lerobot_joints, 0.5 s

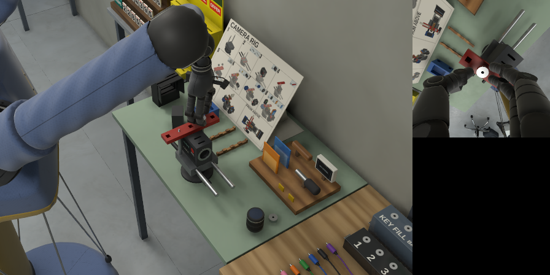R joints 129 14 -121 116 -56 25 -45, 635 36 209, 0 0 -100, -58 -82 0, 32, tips 0 -28 176, 15 26 178, -15 26 178. Torso joints 627. Base. Camera 406 -1204 1342, 14 70 -70, 98 -20 -1
{"j1.pos": 128.6, "j2.pos": 13.6, "j3.pos": -120.9, "j4.pos": 115.8, "j5.pos": -55.8, "j6.pos": 25.1, "j7.pos": -45.1, "grip.pos": 21, "thumb_x.pos": 0.0, "thumb_y.pos": -27.7, "thumb_z.pos": 176.3, "index_x.pos": 15.2, "index_y.pos": 26.2, "index_z.pos": 178.1, "middle_x.pos": -15.2, "middle_y.pos": 26.4, "middle_z.pos": 178.1, "t1.pos": 627.0, "forward.pos": 0.0, "left.pos": 0.0, "turn_left.pos": 0.0}

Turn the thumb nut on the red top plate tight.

{"j1.pos": 132.6, "j2.pos": 11.3, "j3.pos": -126.1, "j4.pos": 116.6, "j5.pos": -49.0, "j6.pos": 26.7, "j7.pos": -101.5, "grip.pos": 21, "thumb_x.pos": 0.0, "thumb_y.pos": -27.8, "thumb_z.pos": 176.3, "index_x.pos": 15.2, "index_y.pos": 26.6, "index_z.pos": 178.2, "middle_x.pos": -15.2, "middle_y.pos": 26.3, "middle_z.pos": 178.1, "t1.pos": 627.3, "forward.pos": 0.0, "left.pos": 0.0, "turn_left.pos": 0.0}
